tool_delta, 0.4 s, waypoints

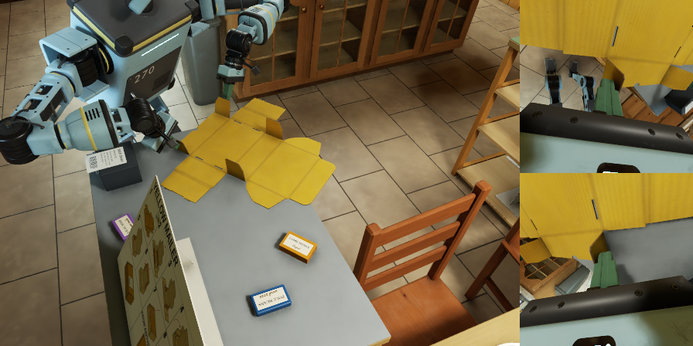R -278 892 985, 25 88 40, -48 47 -74, 0. L -129 891 1216, -25 88 -40, -48 -47 -74, 0. Base. Camera 946, -1 72 69, 100 1 0

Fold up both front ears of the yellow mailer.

R501471534493499500501 L500530534506500500501 B500500500
